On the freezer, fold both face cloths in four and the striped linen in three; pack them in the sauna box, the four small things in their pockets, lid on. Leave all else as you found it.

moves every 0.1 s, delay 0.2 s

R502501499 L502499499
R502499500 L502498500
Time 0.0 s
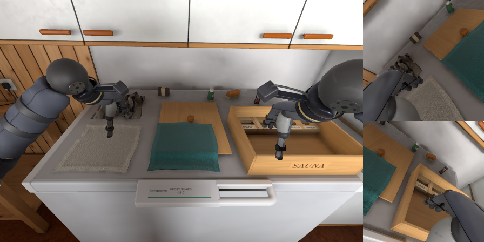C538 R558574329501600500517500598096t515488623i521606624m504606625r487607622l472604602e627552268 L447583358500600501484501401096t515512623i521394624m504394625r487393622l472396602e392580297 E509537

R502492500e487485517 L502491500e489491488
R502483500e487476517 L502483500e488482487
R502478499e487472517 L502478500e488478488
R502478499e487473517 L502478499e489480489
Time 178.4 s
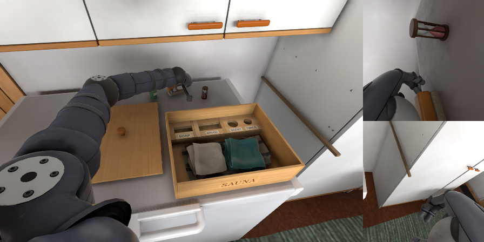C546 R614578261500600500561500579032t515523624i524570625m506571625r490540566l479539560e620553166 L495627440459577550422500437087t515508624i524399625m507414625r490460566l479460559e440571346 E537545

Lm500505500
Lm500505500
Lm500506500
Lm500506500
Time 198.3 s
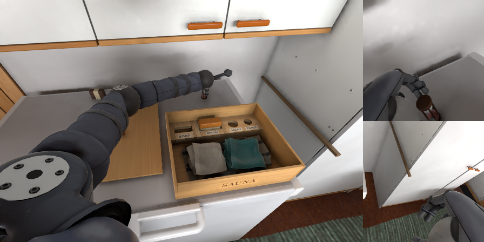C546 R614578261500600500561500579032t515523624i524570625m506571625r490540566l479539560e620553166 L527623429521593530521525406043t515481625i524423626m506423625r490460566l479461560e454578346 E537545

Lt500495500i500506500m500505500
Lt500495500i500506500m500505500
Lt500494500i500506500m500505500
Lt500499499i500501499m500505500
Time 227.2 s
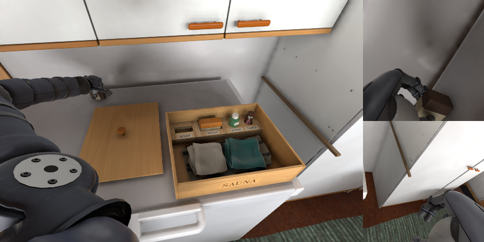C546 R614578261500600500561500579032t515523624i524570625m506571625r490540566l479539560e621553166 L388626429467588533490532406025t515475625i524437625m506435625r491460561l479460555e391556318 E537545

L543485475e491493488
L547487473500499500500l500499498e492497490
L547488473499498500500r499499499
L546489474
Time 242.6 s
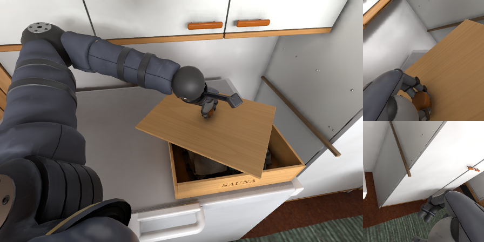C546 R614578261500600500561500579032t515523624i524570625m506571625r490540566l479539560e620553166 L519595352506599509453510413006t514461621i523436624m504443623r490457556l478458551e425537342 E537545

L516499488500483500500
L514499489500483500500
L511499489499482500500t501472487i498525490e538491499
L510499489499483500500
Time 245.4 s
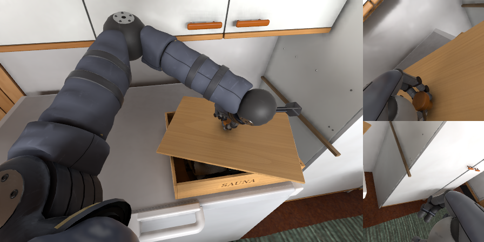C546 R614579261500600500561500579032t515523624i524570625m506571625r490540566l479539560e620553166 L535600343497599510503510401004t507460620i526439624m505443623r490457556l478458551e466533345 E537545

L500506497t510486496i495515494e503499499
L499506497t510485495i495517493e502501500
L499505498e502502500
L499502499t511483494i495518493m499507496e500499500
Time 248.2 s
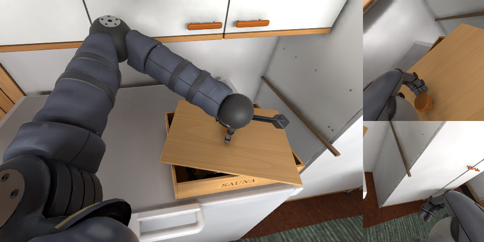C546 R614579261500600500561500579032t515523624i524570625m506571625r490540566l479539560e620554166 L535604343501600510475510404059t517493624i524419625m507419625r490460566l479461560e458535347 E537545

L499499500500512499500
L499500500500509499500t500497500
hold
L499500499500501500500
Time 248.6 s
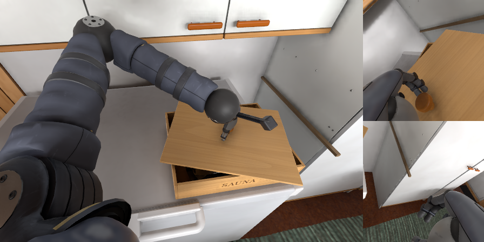C546 R614578261500600500561500579032t515523624i524570625m506571625r490540566l479539560e620554166 L535603343504600508455509411056t515489624i524419625m507419625r490460566l479461560e450536347 E537545

hold
hold
hold
L500502500t500496500i500504501m500504500
L501504501t500488500i500512501m500512500
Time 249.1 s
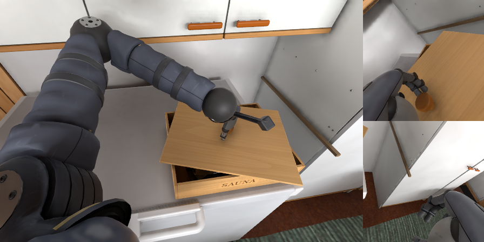C546 R614579261500600500561500579032t515523624i524570625m506571625r490540566l479539560e620554166 L535603343505600508451509413054t515488624i524419625m507419625r490460566l479461560e448536347 E537545

L502505501i500512500m500512500
L502504501t500489500i500513500m500512500
Lt500490500i500506500m500510500
Lt500489500i500506500m500505500
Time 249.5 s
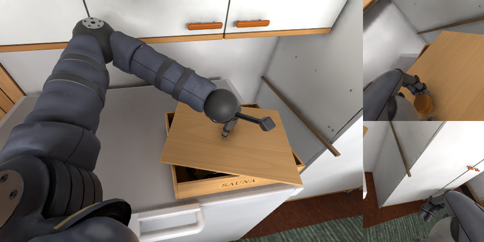C546 R614578261500600500561500579032t515523624i524570625m506571625r490540566l479539560e620554166 L536604343505600508451509413033t515479625i524430626m506431625r490460566l479461560e449536347 E537545

Lt500495500i500505500m500504500
Lt500495500m500500499
Lt501486495i499508497m499508497r500500499l500500499
L499503500t503472489i497514495m499513494r500500497l501500497
Lt503474489i497514495
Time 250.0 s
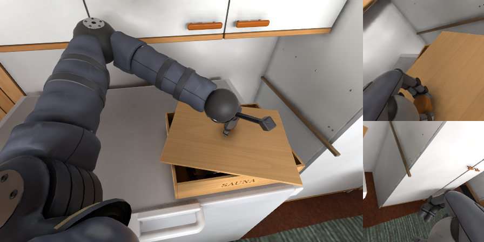C546 R614579261500600500561500579032t515523624i524570625m506571625r490540566l479539560e620554166 L536604343505600508451509413019t515471625i524437626m507438626r490460566l479461560e449537347 E537545

L499501501500499500500t502478491r500500497l501499497
Lt502480493r500500497
L499500500500500500500l500500498
Lt502481493r500500497l500500498
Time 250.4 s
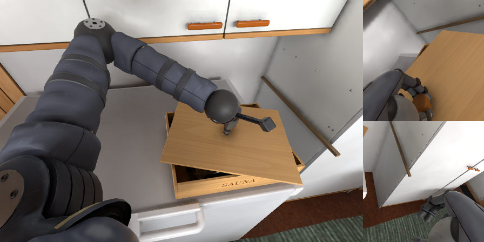C546 R614579261500600500561500579032t515523624i524570625m506571625r490540566l479539560e620554166 L536605343504600508451509413011t515465623i524439625m506440624r490460563l479460557e450537347 E537545

hold
L499494499t501483494i498512496m500510496r500499497l500499498
L499488499l500499498
L500486500500497499500r500499498l500499498e501489497
L499487499501493499500t501483494i498511496m499509496l500499498
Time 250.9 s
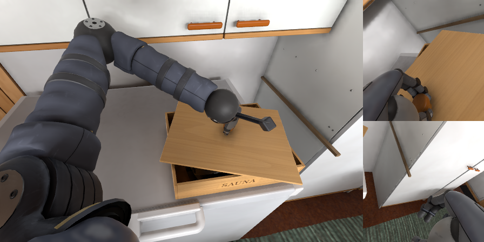C546 R614579261500600500561500579032t515523624i524570625m506571625r490540566l479539560e620553166 L536604343504600507451508413011t515465623i524439625m506440624r490460559l479460554e449536347 E537545

L499491499501491499500
L500494500501491499500t501484495r500499499
L500496501501491500500
L499496500501491500500
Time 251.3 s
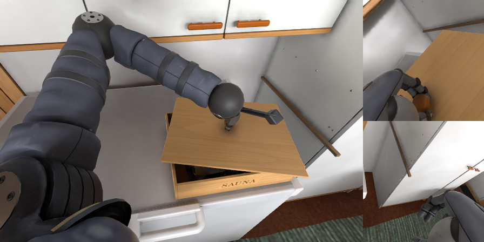C546 R614579261500600500561500579032t515523624i524570625m506571625r490540566l479539560e620554166 L536600343505600508457509410011t515465623i524439625m506440625r490459557l478458551e451533346 E537545

L499496499501491499500
L499496500501491499500t502482494i498512496m500510496r499499500
L499496500501491499500
L499496500501492499500
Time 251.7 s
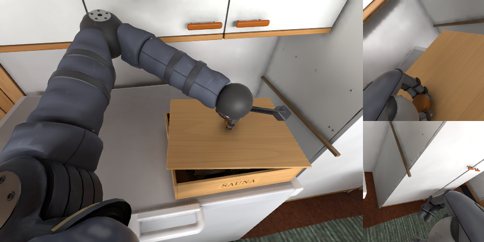C546 R614579261500600500561500579032t515523624i524570625m506571625r490540566l479539560e620554166 L536598344504599510472511405011t514466623i523439625m505440624r490458556l478458551e455533346 E537545

hold
hold
hold
Lt500483494
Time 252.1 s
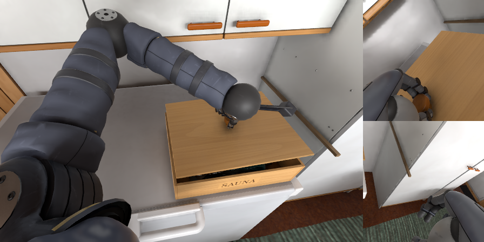C546 R614579261500600500561500579032t515523624i524570625m506571625r490540566l479539560e620554166 L536597345504599511483512402011t515466623i523439625m505441625r490457556l478458551e458532346 E537545

L498500498501500500500
L499506498
L499512497502501499500e503502500
L499512498e502502500
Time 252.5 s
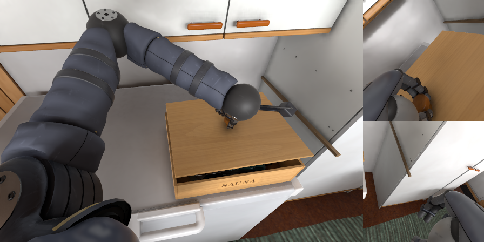C546 R614579261500600500561500579032t515523624i524570625m506571625r490540566l479539560e620554166 L536598344504599512483512402011t515466623i523439625m505441625r490457556l478458551e459532346 E537545

L499508499e502502500
L499507499e501502501
L498507499e502502500
L498506499
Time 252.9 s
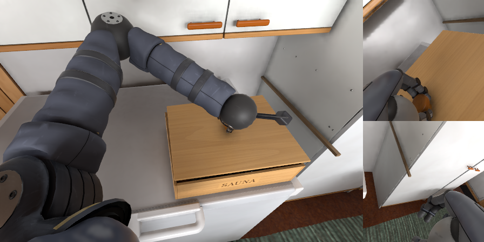C546 R614578261500600500561500579032t515523624i524570625m506571625r490540566l479539560e620553166 L536602344505599513482514403011t515466623i523439625m505441625r490457556l478458551e460534346 E537545

L498503498t500484495
L497502495
L496501493
L496500493499501501500t501485495i499511496m501509496
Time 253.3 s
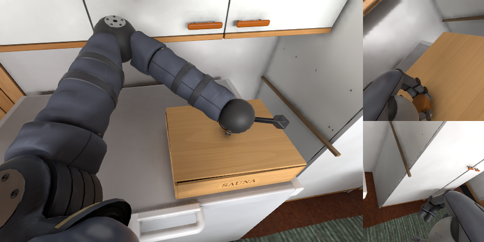C546 R614578261500600500561500579032t515523624i524570625m506571625r490540566l479539560e620553166 L536605344505599513482514403011t514466623i523439625m505441625r490457556l478458551e461535347 E537545

L495501494497501502500
L496503496t500486496m500509496
L497504498499500501500t499485495
L499502499
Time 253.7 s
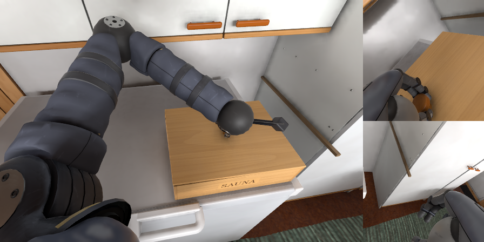C546 R613579261500600500561500579032t515523624i524570625m506571625r490540566l479539560e619553166 L535606342503599511481512402011t515465623i524439625m507440625r490457556l478458551e459536346 E537545

hold
hold
L498503500t499488496i498509497m500508496
Lt500496499i499503499m500503499
Lt500501500i500499500m500499500
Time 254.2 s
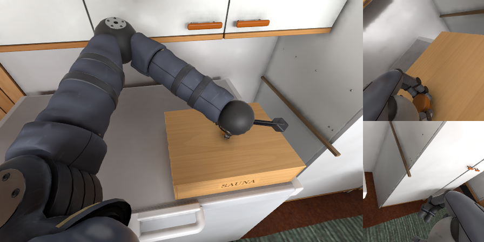C546 R614578261500600500561500579032t515523624i524570625m506571625r490540566l479539560e620554166 L535607342502599510481510402011t515465623i525439625m506440625r490457556l478458551e460536347 E537545

Lt500502500i500498500m500498500
Lt500504501i500497500m500497500
L499502500t500506501i500497500m500496500
Lt499517502i500487500m500486500r500501502l500502504
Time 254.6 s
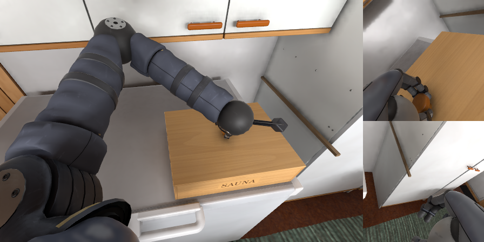C546 R614578261500600500561500579032t515523624i524570625m506571625r490540566l479539560e620554166 L535607342503599510481510402014t516466622i525436625m506438625r490457556l478458551e460536347 E537545

Lt499528501i499483500m500481500r500502506l500501503
Lt499531500r500500505l501502505
L498504498500500500500t500528499m500493500r500500502l501500503
Lt500522499r500500502l500500503
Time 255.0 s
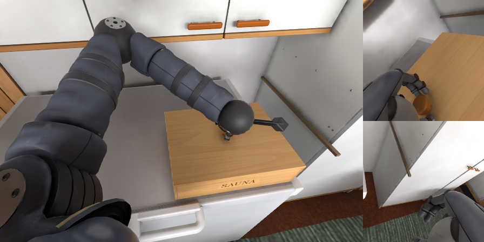C546 R614578261500600500561500579032t515523624i524570625m506571625r490540566l479539560e620554166 L535606342503599511481511402036t515475623i525424625m506425625r490459559l478460554e460536347 E537545

Lt501516499r500500502l500500502
Lt501510499r500500502
Lt500506500r500500502l501500501
Lt499502500l501500501
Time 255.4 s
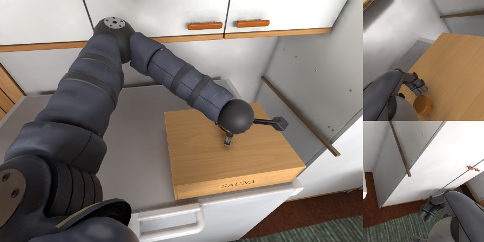C546 R614578261500600500561500579032t515523624i524570625m506571625r490540566l479539560e620554166 L535606342503599510481511402065t515498623i524418625m506418625r490459563l478460557e460536347 E537545

Lt499499500
Lt499497500r500501501l500501501
Lt499494500
Lt500492500r500501501
Lt500490500
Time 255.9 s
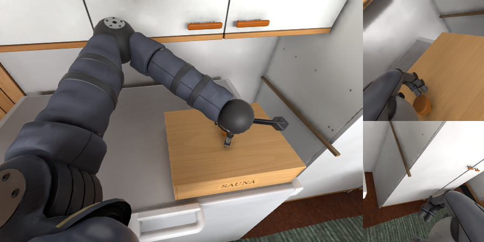C546 R614578261500600500561500579032t515523624i524570625m506571625r490540566l479539560e620554166 L535606342503599510481510402067t516499623i524418625m506418625r490459565l479461559e460536347 E537545

Lt499491500
Lt499493500
L498503502t499494500
L498496502t499494500
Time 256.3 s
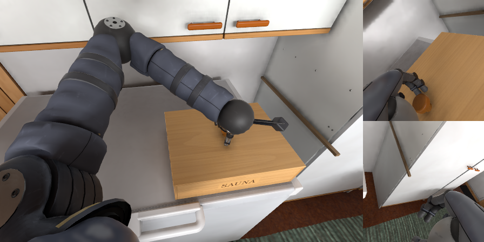C546 R614578261500600500561500579032t515523624i524570625m506571625r490540566l479539560e620554167 L535606342503600510481510402059t516492623i524418625m506418625r490460566l478461559e460536348 E537545

L499486502t499495500
L499475500t500500501e495483496
L498468498t500502501e493479494
L496463497t500503501e489479494
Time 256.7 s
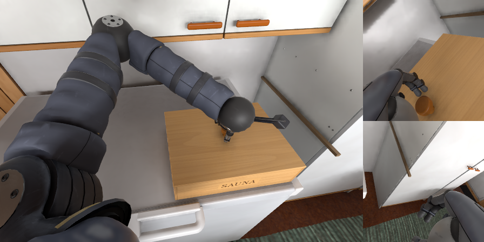C546 R614578261500600500561500579032t515523624i524570625m506571625r490540566l479539560e620553166 L535603342503599510481510402053t515486623i524418625m506418625r490460566l478461559e459535346 E537545

L491463496e487482493
L480471492e479486494
L468482489e472491494
L462488487
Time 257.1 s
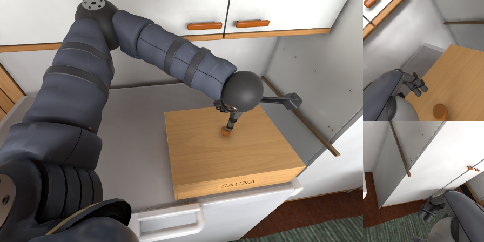C546 R614579261500600500561500579032t515523624i524570625m506571625r490540566l479539560e620554166 L534590341503599511481511402055t514488624i524418625m506418625r490460566l478461559e455527344 E537545

L462491486
L470494488
L480497492
L491499496
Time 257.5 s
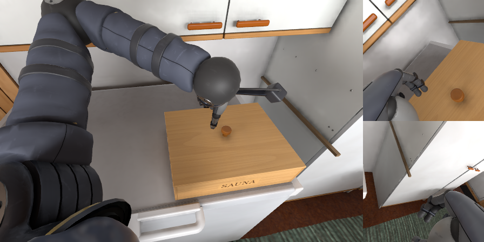C546 R614578261500600500561500579032t515523624i524570625m506571625r490540566l479539560e620554166 L519581336503599511481511402056t514489624i524418625m506418625r490460566l478461559e441524342 E537545

hold
L501501499
hold
hold
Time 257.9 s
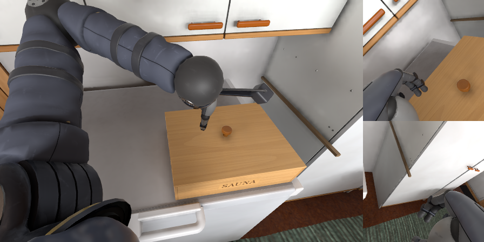C546 R614578261500600500561500579032t515523624i524570625m506571625r490540566l479539560e620554166 L513580334503599511481511402056t514489624i524418625m506418625r490460566l478461559e436525341 E537545

hold
hold
hold
hold
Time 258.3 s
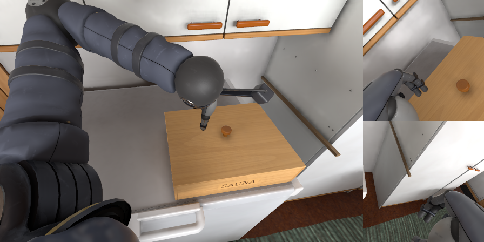C546 R614578261500600500561500579032t515523624i524570625m506571625r490540566l479539560e620554166 L513580333503599510481511402056t514489624i524418625m506418625r490460566l478461559e436525341 E537545

hold
hold
hold
hold
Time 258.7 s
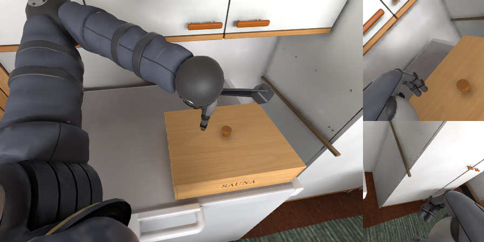C546 R614579261500600500561500579032t515523624i524570625m506571625r490540566l479539560e620554166 L513580333503599510481511402056t514489624i524418625m506418625r490460566l478461559e436525341 E537545

hold
hold
hold
hold
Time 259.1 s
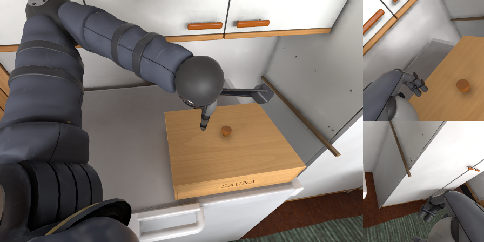C546 R614578261500600500561500579032t515523624i524570625m506571625r490540566l479539560e620554166 L513580333503599510481511402056t514489624i524418625m506418625r490460566l478461559e436525341 E537545

hold
hold
hold
hold
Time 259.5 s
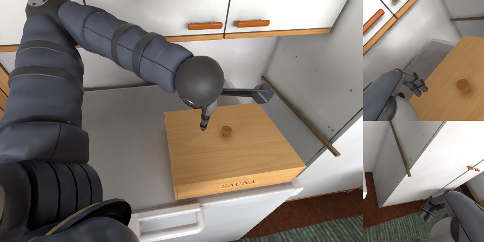C546 R614578261500600500561500579032t515523624i524570625m506571625r490540566l479539560e620554166 L513580333503599510481511402056t514489624i524418625m506418625r490460566l478461559e436525341 E537545

done
